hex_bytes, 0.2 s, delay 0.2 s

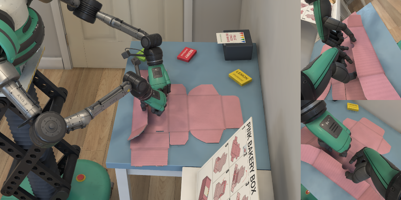R -57 1188 1258, -30 92 26, 95 25 18, 16, tips 14 26 124, 15 69 125, 6 44 75, -10 40 66, -21 39 60. L -37 1211 1336, 1 100 8, -20 -8 98, 17, tips 15 -24 124, 15 -69 125, 7 -43 75, -10 -40 66, -21 -39 60. Base. Camera 2080, -3 67 74, 100 5 0

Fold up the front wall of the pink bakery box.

85C6BF7A861976476AFFF7FC7D8812800800800800800800800800800800800800800800800800800800CB7800800800800800800800800800800800800800800800800800800
